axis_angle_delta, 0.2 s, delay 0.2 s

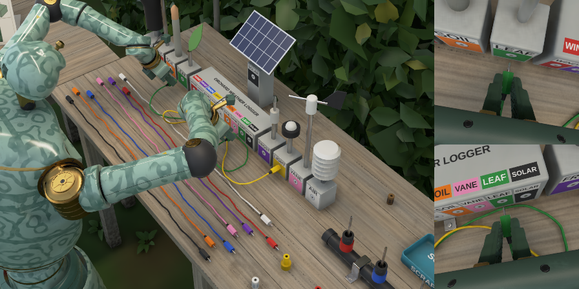R 640 -128 896, 55 0 -83, 1 -100 1, 13. L 635 202 891, 47 0 -88, 1 -100 1, 13. Base. Camera -156 -1310 2279, 38 60 -71, 82 -56 -3

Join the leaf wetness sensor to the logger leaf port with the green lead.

right position: 0.4 0.0 -0.4; rotation: 0.09 -0.07 0.99 0.5; gripper: 0.0
left position: 0.4 0.0 -0.1; rotation: 0.00 1.00 0.08 0.1; gripper: 0.0
base: 0.0 0.0 0.0
